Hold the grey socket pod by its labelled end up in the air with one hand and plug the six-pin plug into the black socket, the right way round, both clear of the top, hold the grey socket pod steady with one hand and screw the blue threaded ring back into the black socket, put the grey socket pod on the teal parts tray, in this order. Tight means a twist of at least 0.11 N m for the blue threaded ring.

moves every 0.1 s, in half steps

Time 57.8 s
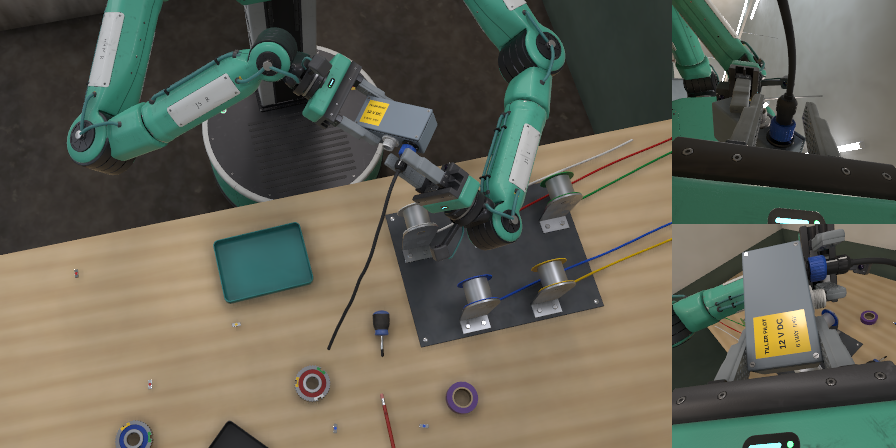C569 R530778396585536462458505410060e404803401 L532769377417459538536409479041e603800446

L495508504460504417500e503368475
L498508504460504417500
L501510504458504418500
L502508503458504418500
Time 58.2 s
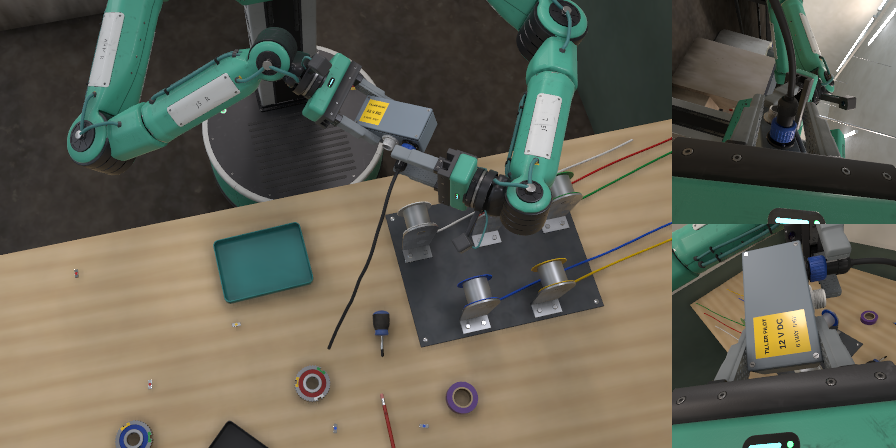C569 R530778396585536462458505410060e404803401 L532772377413523543477403507041e604774442

L503506500458504418500
L504506499460504417500
L506506501460504417500
L507504499458504418500
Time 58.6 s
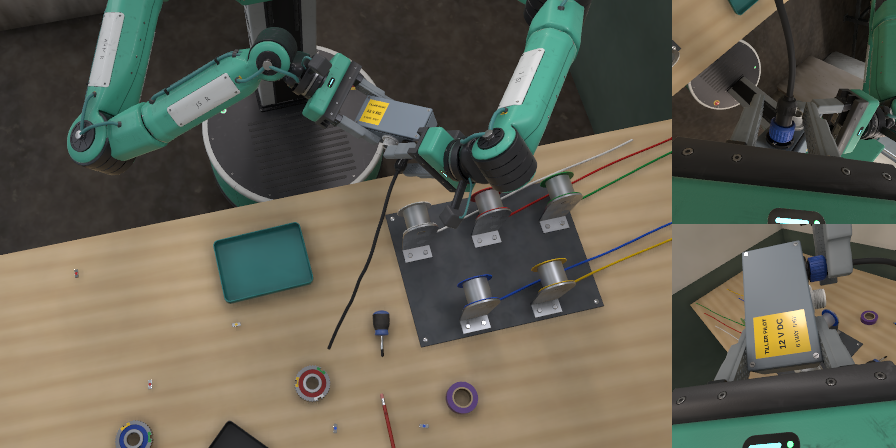C569 R530778396585536462458505410060e404803401 L533774376446578530428438531041e600751443

L508502501458504418500e462402513
L510500500458504418500
L510496500459504420500
L508496501465504431500
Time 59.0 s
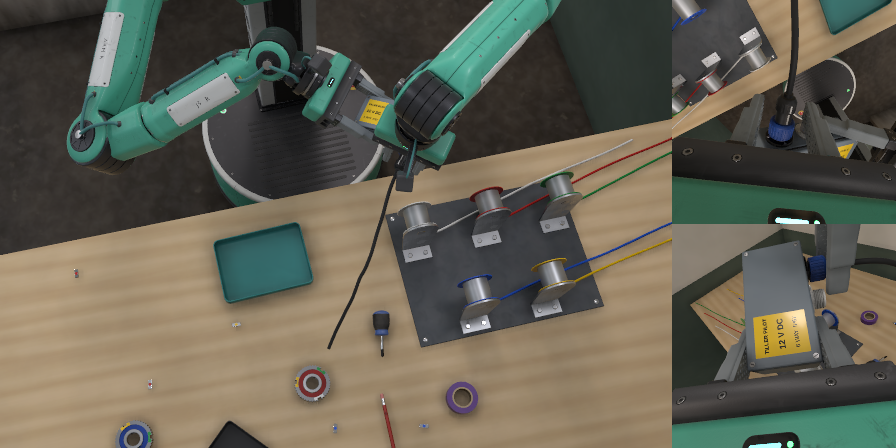C569 R530778396585536462458505410060e404803401 L535774376501600504410499543041e592732446

L506496501473502447500
L504498502482502468500
L504498502
L502498503499500498500
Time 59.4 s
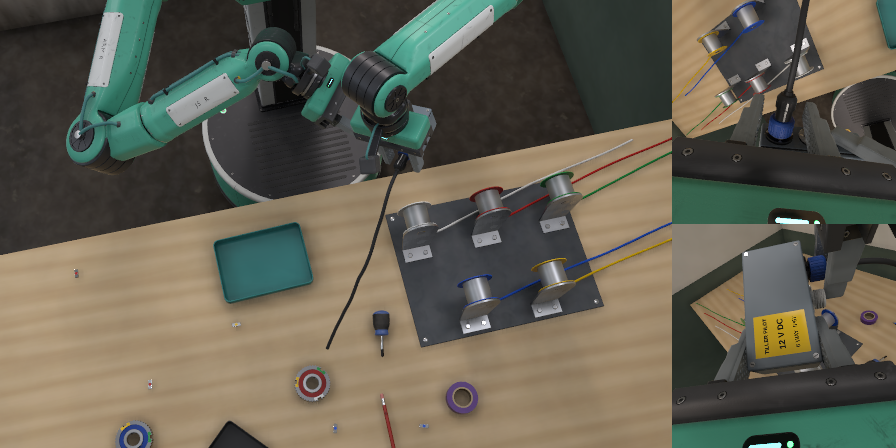C569 R530778396585536462458505410060e404803401 L536774376527596491414528543041e586725448

hold
hold
hold
hold
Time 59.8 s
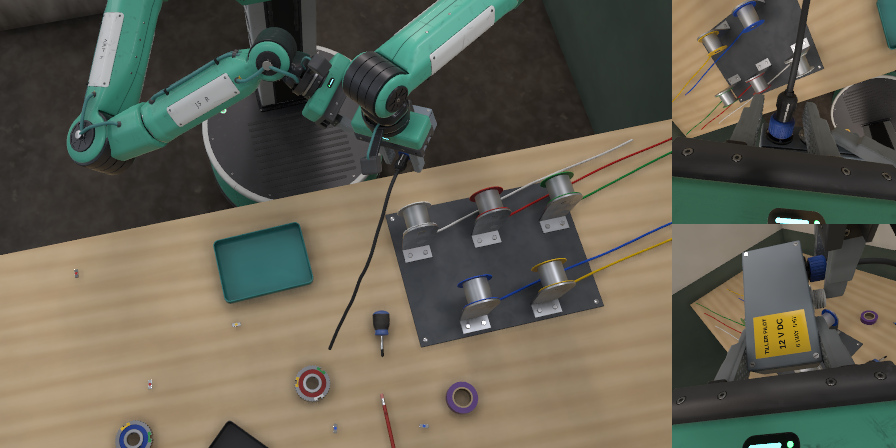C569 R530778396585536462458505410060e404803401 L536774376527596491414528542041e586725447

L500498503500500500475
L498498504501500502500
L498500504507500512500
L497500505514500527500
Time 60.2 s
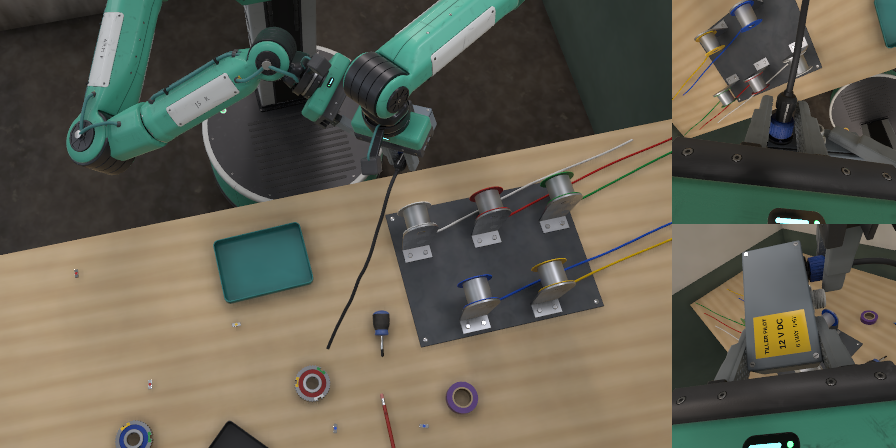C569 R530778396585536462458505410060e404803401 L536774376524597493413524543024e587726447

L498500507522498547500
L496500508530496560500
L493500508534496565490
L491498507532498566500
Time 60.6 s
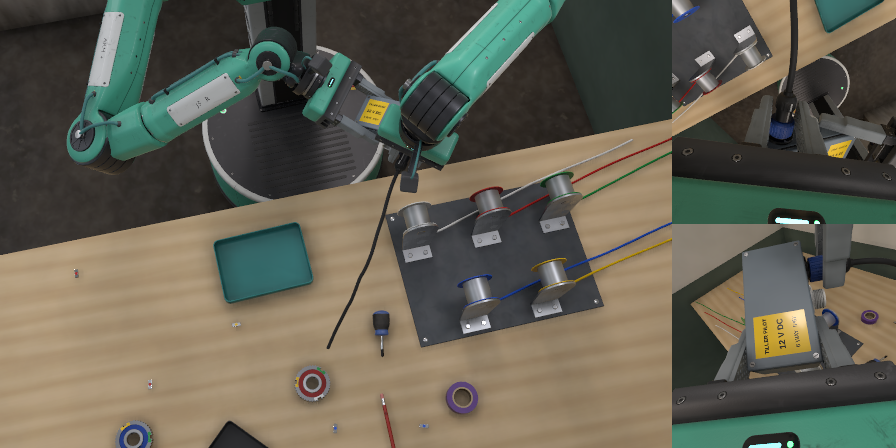C569 R530778396585537462458505409060e404803401 L535774377484598512411480541024e595737446

L491496507532498566500
L491494507531498565500
L491494507531498565500e518576488
L492494506532498566500
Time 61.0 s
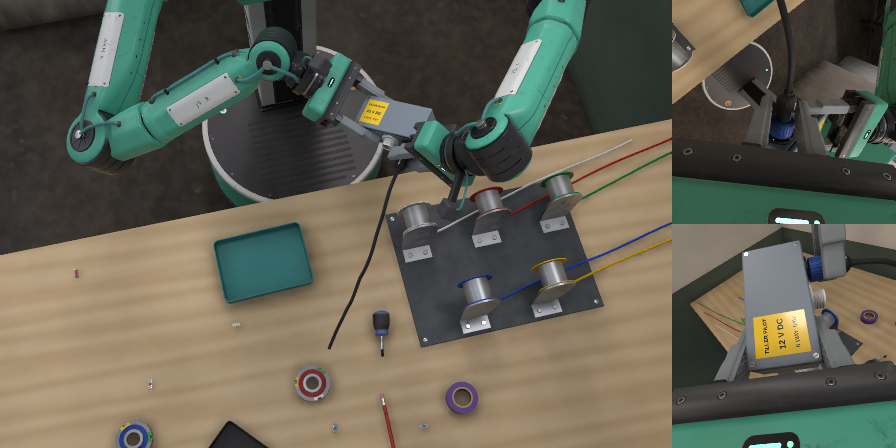C569 R530778396585537462458505410060e404803401 L533773377440574532432433529023e601753444

L492492506532498566500
L495494507532496566500
L495492507532498566500
L495490507532498566500
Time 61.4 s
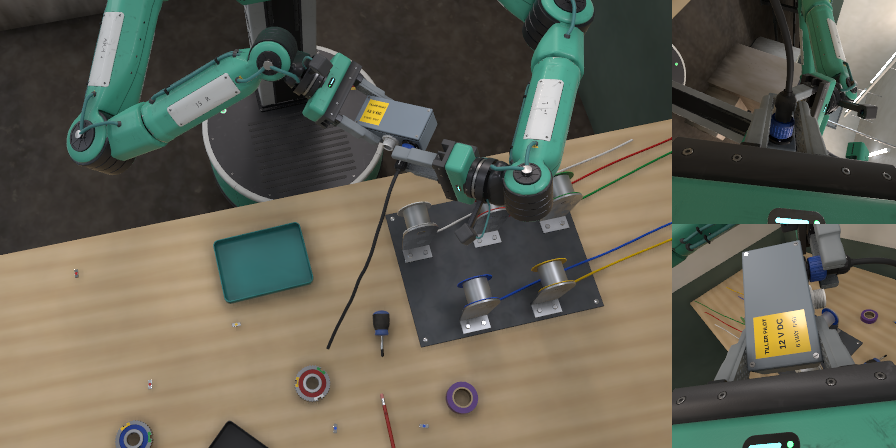C569 R530778396585537462458505410060e404802401 L533771377414528542473404509023e605772443

L495490504532498566500
L495490504532498566500
L497490502532498566500
R500496503496500495500 L498490504534498568500e487596513
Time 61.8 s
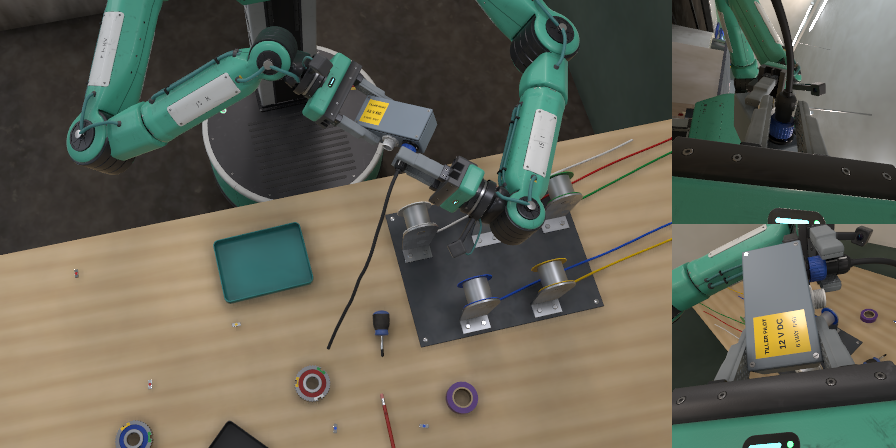C569 R530778396585537462458505410060e404802401 L533770377411483542514402489024e604792445

L500490503534496568500e482598517
L501492502534496565500e476602521
L501492502534498568500e466604525
L503492500532498566500e458598521
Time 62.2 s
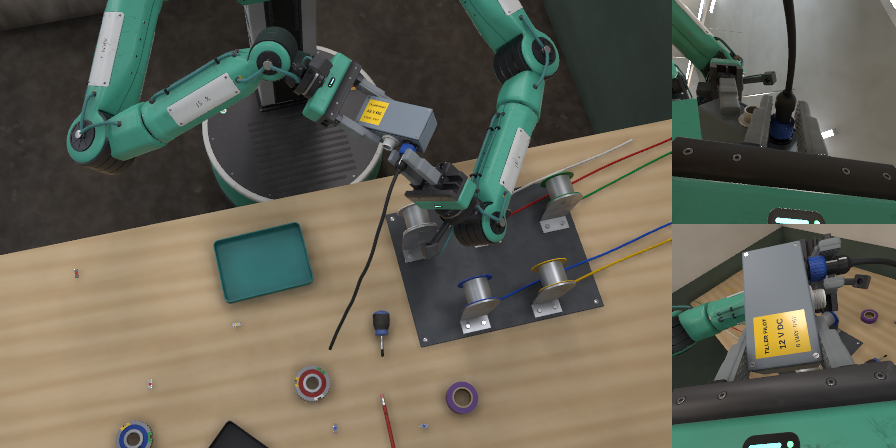C569 R530778396585537462458505410060e404803401 L534768377435430528562429467024e601813449

L500494500526498556500e458580518
L501496502520498541500
L500496503512500521500
L498498504
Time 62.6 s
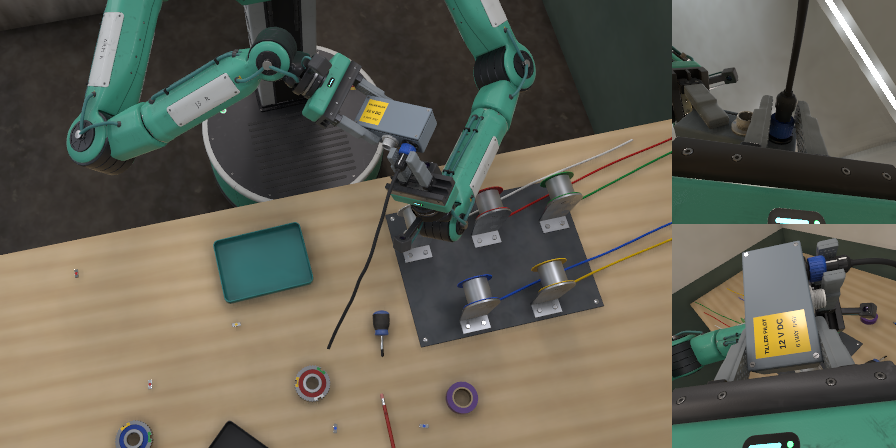C569 R530778396585536462458505410060e404803401 L534768376459410515580456459024e595825453

hold
hold
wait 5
L498498504498500501536
hold
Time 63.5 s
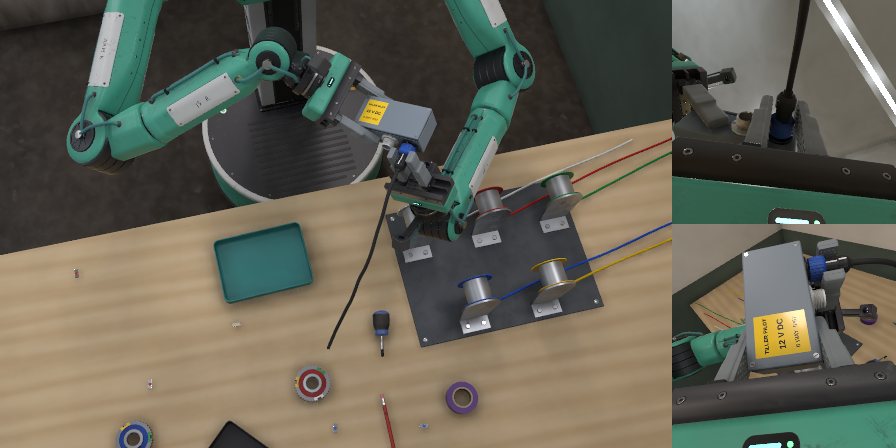C569 R530778396585536462457505410060e404803401 L534768377459410516580456459027e595825453

hold
hold
R500498503500500500500
hold
L501500502
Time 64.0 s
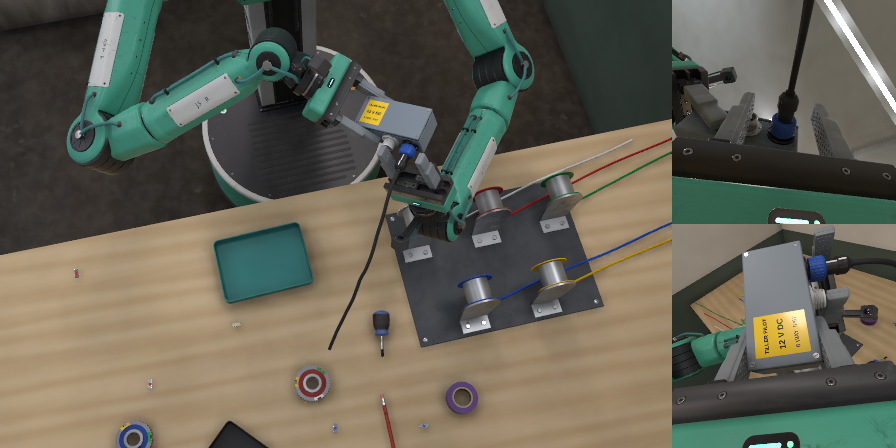C569 R530778396585536462458505410060e404803401 L534768377459410516580457459060e595826453

L509520498502498496500
L519544498504496489500
L536556513506494472500
L547554534511490456500
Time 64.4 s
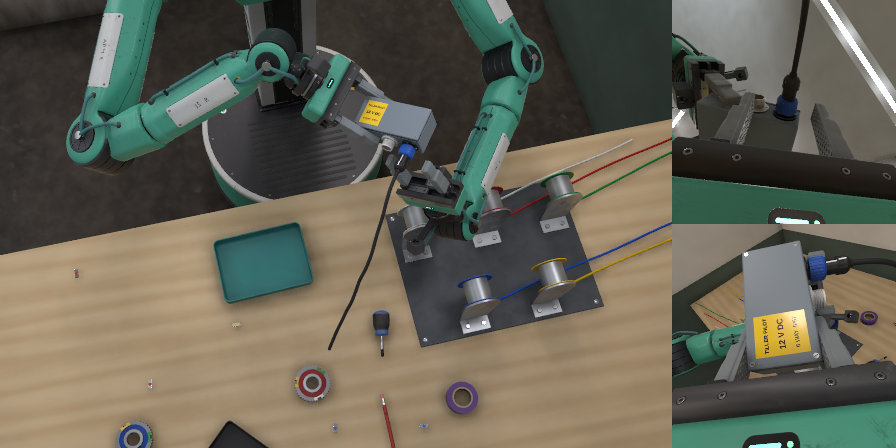C569 R530778395585536462458505410060e404803401 L539777377447416511575447460060e600826457

R501496504 L551536551513488446500
R498498504498502501500 L546520561512488442500e624432588
R481510495501506502500 L539510561513486439500e615414587
R461524483502510503500 L536510558514486438500
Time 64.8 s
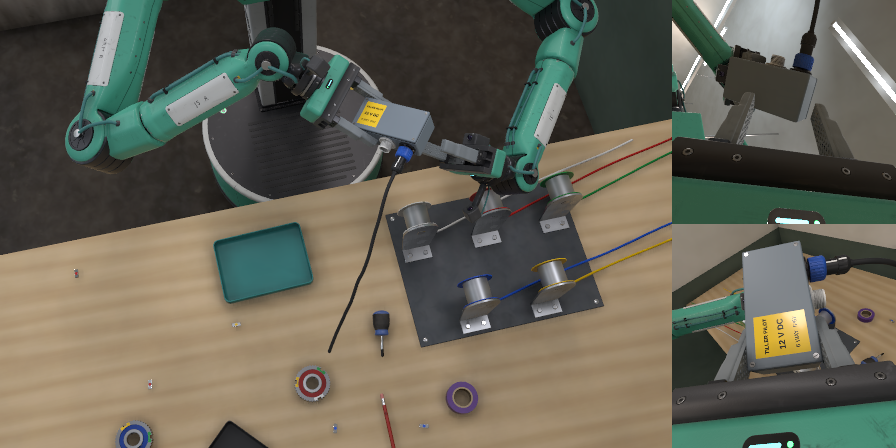C569 R528780395584537460455505411060e403803402 L549782390417445496552425459060e625813476

R442540459505520506500 L535512554514488440500
R431552440509530508500 L537512553513488439500
R428558435510538510500 L538514554513486439500
R426558439510542513500 L545514556514486438500
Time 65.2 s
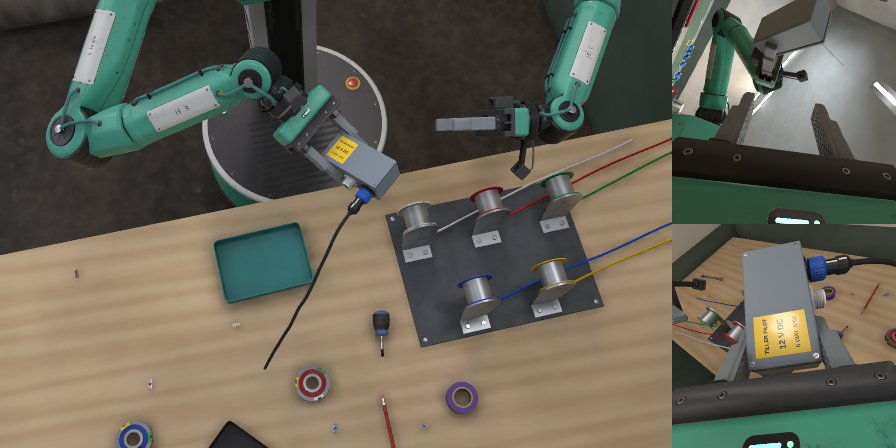C569 R515792382570546445436507424060e393806405 L557785401403486482521414454060e641794496

R425556450511542514500e480514513 L546516558515488439500
R422556457513542513500 L550516560514488440500
R416558462512544511500 L556516568514488440500
R413560467510544513500 L561514574514488443500
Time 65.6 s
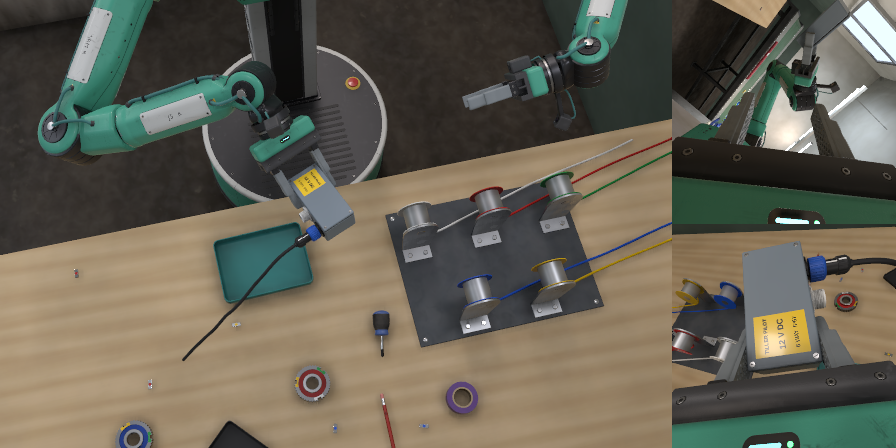C569 R499804372546557432415506447060e388809408 L568789414408529474490417444060e646779514

R408564474510540513500 L556510568511490453500
R407568479510538513500 L545508556508494468500
R412582486509532511500 L525504534505498483500
R425594493507526509500
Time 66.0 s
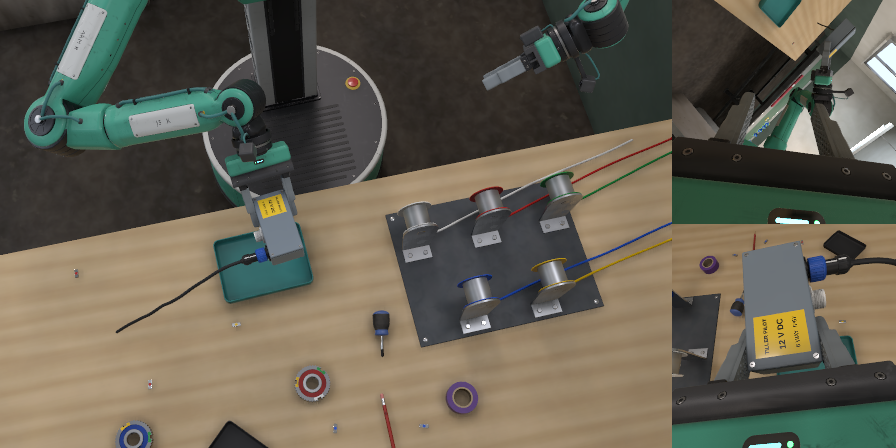C569 R480821368523565427404501471060e380812413 L576791424416547472477424440060e647775528

R445608505504516505500 L498498501
R467612516
R486614534
R498610545
